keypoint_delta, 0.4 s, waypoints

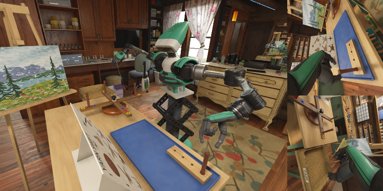R -265 257 1406, -47 86 18, -38 -1 -93, 53, tips 15 13 124, 21 80 126, 4 81 125, -12 81 122, -27 83 109. L 262 375 426, -27 84 -48, 87 0 -50, 23, tips 15 -21 125, 15 -73 125, 7 -43 74, -10 -40 66, -22 -39 60. Base. Camera 536, 0 39 92, 100 -1 0

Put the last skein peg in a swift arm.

R500500500501500504498500496t500500499m500500500r500500500l500499500 L491529486491501504508501495t501494499i501505500m500500499r500500499l500500500 B500500500
